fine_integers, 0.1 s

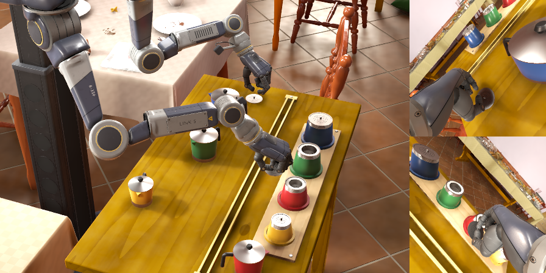R 611 -75 89, 6 2 -100, 95 31 6, 0, tips 18 37 106, 19 54 108, 6 45 64, -11 42 57, -22 41 51. L 421 386 24, 6 -2 -100, -94 33 -6, 5, tips 17 -32 106, 18 -62 108, 7 -43 74, -10 -40 66, -21 -39 59. Base. Camera 907 -1376 1159, -29 76 -59, 93 36 0
61111,-7538,8908,18157,25123,781,0,1801,3732,10572,1890,5353,10770,626,4526,6381,-1051,4206,5671,-2184,4123,5124,42109,38643,2425,-17899,25337,-776,509,1747,-3240,10644,1809,-6154,10779,662,-4344,7396,-1030,-3994,6608,-2108,-3901,5935,0,0,0

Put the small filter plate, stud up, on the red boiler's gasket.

66252,-7941,9318,18318,24884,981,25,1850,4088,10427,1955,4961,10567,623,4453,6448,-1072,4229,5654,-2147,4121,5110,41955,38797,1843,-17797,25427,-774,531,1750,-3246,10643,1805,-6134,10786,660,-4360,7350,-1033,-3992,6607,-2070,-3906,5947,10,-11,4
